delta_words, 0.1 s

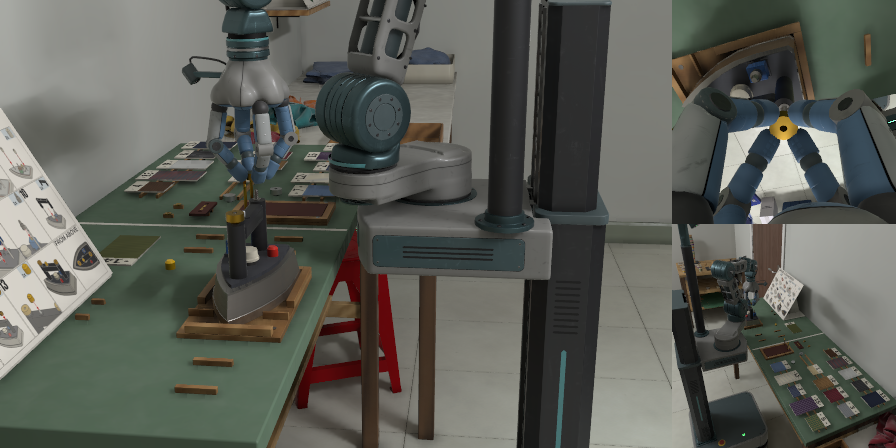R -125 311 1237, 0 100 0, 93 0 37, 18, tips 0 -19 156, 18 0 157, 0 18 157, -19 0 157. Base. Camera 493, -1 31 95, 100 2 0

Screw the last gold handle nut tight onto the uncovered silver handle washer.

R down 4 tipaway 0 close 15t500509496i483500491m500483491r517500491 B500500500
